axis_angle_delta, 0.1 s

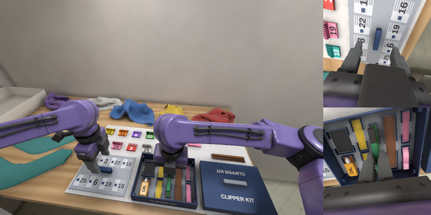R 389 -49 62, 2 0 -100, -19 -98 0, 11. L 438 188 80, 0 0 -100, -98 19 0, 60. Base. Camera 137 -6 522, 80 -5 -59, -6 -100 0

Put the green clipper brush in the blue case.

right position: 0.0 -0.1 -2.2; rotation: -0.28 -0.96 -0.04 1.3; gripper: 0.8
left position: 0.0 0.0 0.0
base: 0.0 0.0 0.0
